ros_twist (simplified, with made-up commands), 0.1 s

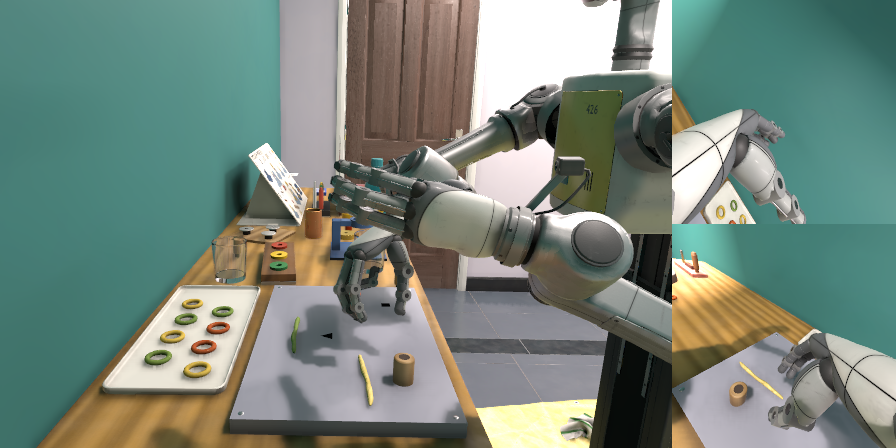R 529 253 106, -9 29 -95, 95 32 0, 52, tips 13 17 134, 26 85 136, 7 85 135, -11 43 71. L 547 367 325, 59 -79 17, -78 -61 -13, 104, tips 9 10 133, 25 -112 135, 7 -113 135, -11 -113 131. Camera 617 952 417, -3 -97 -25, -100 2 2

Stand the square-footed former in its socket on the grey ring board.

right_twist: {linear: {x: 0.107, y: -0.215, z: 0.001}, angular: {x: 0.02, y: -0.01, z: -0.31}}
right_gripper: {position: 0.052}
right_thumb: {thumb_x: 0.000, thumb_y: 0.000, thumb_z: 0.000}
right_index: {index_x: 0.000, index_y: 0.000, index_z: 0.000}
right_middle: {middle_x: 0.000, middle_y: 0.000, middle_z: 0.000}
right_ring: {ring_x: 0.000, ring_y: 0.000, ring_z: 0.000}
left_twist: {linear: {x: 0.000, y: 0.000, z: 0.000}, angular: {x: 0.00, y: 0.00, z: 0.00}}
left_gripper: {position: 0.104}
left_thumb: {thumb_x: 0.000, thumb_y: 0.000, thumb_z: 0.000}
left_index: {index_x: 0.000, index_y: 0.000, index_z: 0.000}
left_middle: {middle_x: 0.000, middle_y: 0.000, middle_z: 0.000}
left_ring: {ring_x: 0.000, ring_y: 0.000, ring_z: 0.000}
